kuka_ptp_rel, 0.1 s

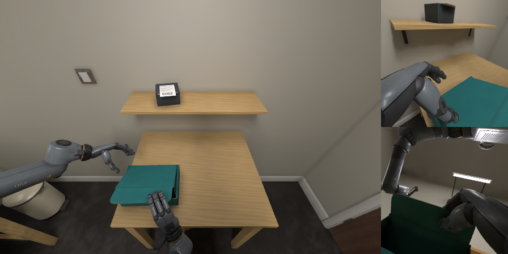R joints 9 8 -82 70 41 82 -46, 364 147 941, 85 51 14, -16 0 99, 0, tips 17 40 124, 24 58 125, 6 54 125, -13 53 121. L joints 26 85 -61 89 -20 38 131, 510 299 977, -21 -61 -77, -95 31 1, 83, tips 17 3 123, 28 -96 125, 6 -96 125, -17 -96 121. Torso joints 759. Base. Head 0 42. Camera 133 0 1521, 74 0 -67, 0 -100 0

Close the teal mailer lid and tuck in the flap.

L: PTP_REL {A1 3.03, A2 -1.44, A3 -2.23, A4 -1.43, A5 -2.33, A6 0.61, A7 4.26}
L: GRIP(83.1)
